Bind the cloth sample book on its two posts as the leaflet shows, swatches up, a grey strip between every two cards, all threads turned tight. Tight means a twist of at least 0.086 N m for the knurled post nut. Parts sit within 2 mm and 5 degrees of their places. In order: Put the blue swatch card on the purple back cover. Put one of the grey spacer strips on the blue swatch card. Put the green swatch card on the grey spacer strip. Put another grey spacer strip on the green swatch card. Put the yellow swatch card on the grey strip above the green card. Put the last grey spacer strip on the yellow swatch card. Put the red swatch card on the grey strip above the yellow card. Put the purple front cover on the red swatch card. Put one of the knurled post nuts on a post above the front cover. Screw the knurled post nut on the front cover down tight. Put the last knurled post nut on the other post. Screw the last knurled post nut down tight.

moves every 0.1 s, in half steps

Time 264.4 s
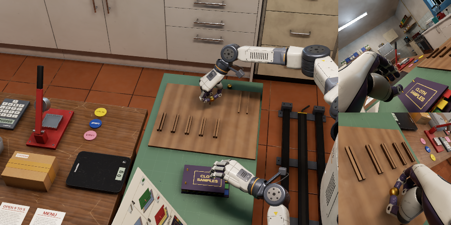C545 R528813574507600500412506453005t518532606i518561608m506543565r490541558l479541552e618751557 L529800472444571543556571457015t515468624i521438626m504438625r488437622l472435609e568810361

R467486399498420492500e430522484
R467492399498420497500e423526481
R470498399497420499500m500501499r500502499e426526477
R470502399496418500500
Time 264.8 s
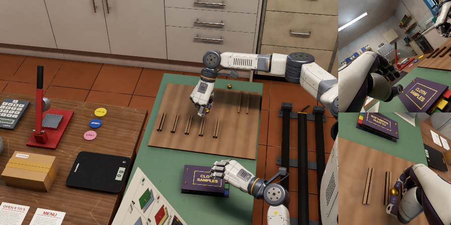C545 R521811553509600504452508413006t518532606i518561608m506545563r490542556l478541551e603755553 L529800472444571543556571457015t515468624i521438626m504438625r488437622l472435609e568810361

R470508404496420500500
R471512405497422502500
R472512403498422504500
R470514404496422505500
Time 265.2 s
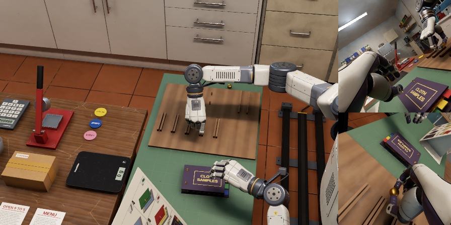C545 R515813533504600506506505400006t518532606i518561608m506545563r490543556l478541551e587760546 L529800472444571543556571457015t515468624i521438626m504438625r488437622l472435609e568810361

R469516402495420503500
R469516402497420502500e417506440
R469514402497422502500e420500436
R470512399496422500500e418492430 L500504500
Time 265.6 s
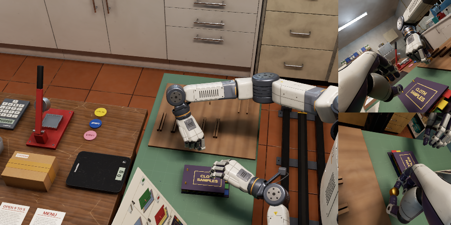C545 R509816513499600503559503419006t518532606i518561608m506545563r490543556l478541551e571762534 L529800472444571543556571457015t515468624i521438626m504438625r488437622l472435609e568810361

R471510401496424498500e416478427 L500510500
R470508408496430498500e422470425 L500518500
R475506424496444498500e436470433 L500526500
R485502448498462497500e458478450 L500532500
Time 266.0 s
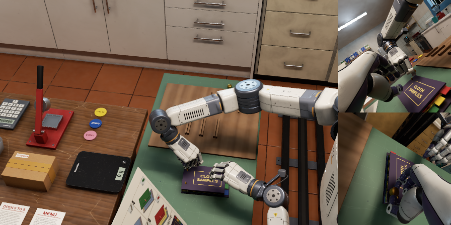C545 R503818494500600500590500457006t518532606i518561608m506545563r490543556l478541551e555757519 L529803472444571543556571457015t515468624i521438626m504438625r488437622l472435609e569810360

R491500473499478498500 L500536500
R497500490 L500536500
R499500498500498500500 L500536500
L500534500
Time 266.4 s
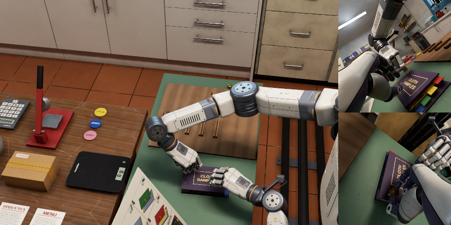C545 R502818491500600500594499466006t518532606i518561608m506545563r490543556l478541551e552755515 L529811472444571543556571457015t515468624i521438626m504438625r488437622l472435609e572811358

L500528500
L500518500
L500510500
hold
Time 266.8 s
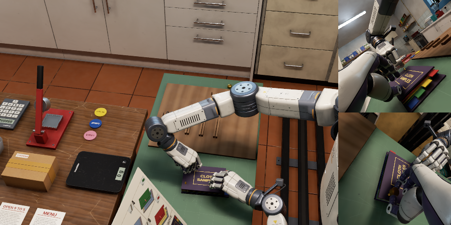C545 R502818491500600500594499466006t518532606i518561608m506545563r490543556l478541551e552755515 L529815472444571543556571457015t515468624i521438626m504438625r488437622l472435609e573812357

hold
hold
L500502500
L500508500
L500514500
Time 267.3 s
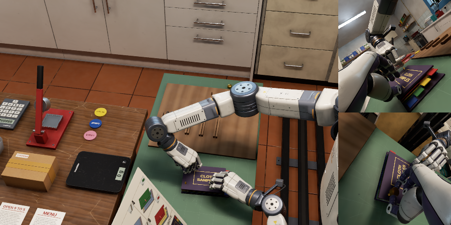C545 R502818491500600500594499466006t518532606i518561608m506545563r490543556l478541551e552755515 L529816472444570543556571457014t515467624i521438626m504438625r488437622l472435609e573812357

L500516500
L500516500t500503501
L498516501t500506501
L497514499t499508502
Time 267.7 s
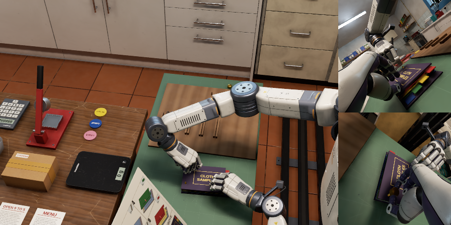C545 R502818490500600500594500466006t518532606i518561608m506545563r490543556l478541551e552755515 L530817472444570544556571457008t516461622i521438626m504438625r488437622l472435609e574812357

Lt499511503
Lt499513503
Lt499515504
Lt499516504
Lt499518504
R498504501 L497514502t499519504
R498506501 L497518502t498520503
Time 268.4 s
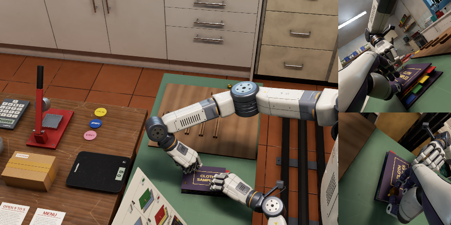C545 R502818490500600500594500466006t518532606i518561608m506545563r490543556l478541551e552755515 L529817472444570544556571458009t516462623i521438626m504438625r488437622l472435609e574812357

R497508499 Lt498522503
R497510499 Lt499523503
R498512501t499506497i502492495 L496518500t499525504
R498512501 L497520499t499526504
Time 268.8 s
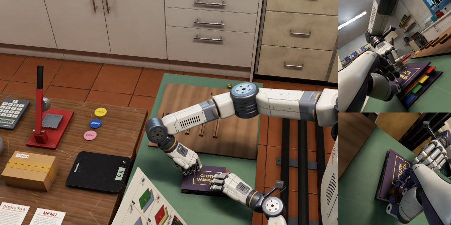C545 R502820490500600500594500466006t517532606i518561608m506545563r490543556l478541551e552756514 L529817472444570544556572458009t515462622i521438626m504438625r488437622l472435609e574812357

R498510501 Lt499527504
R498510501 Lt498529504
R497510502 Lt498530504
R497502502 Lt498532504
